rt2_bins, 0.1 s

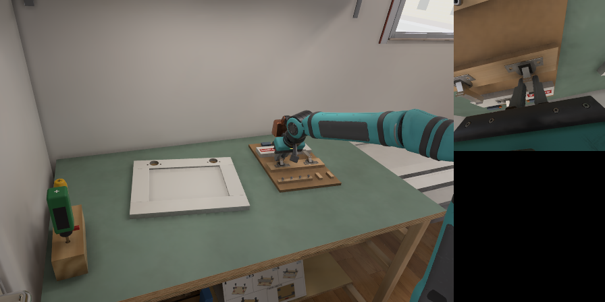R 753 19 867, 46 -8 -88, 18 98 0, 15. Base. Camera -92 748 1512, 75 -43 -50, -45 -89 8

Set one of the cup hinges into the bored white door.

0 128 128 136 128 128 128 255 128 128 128
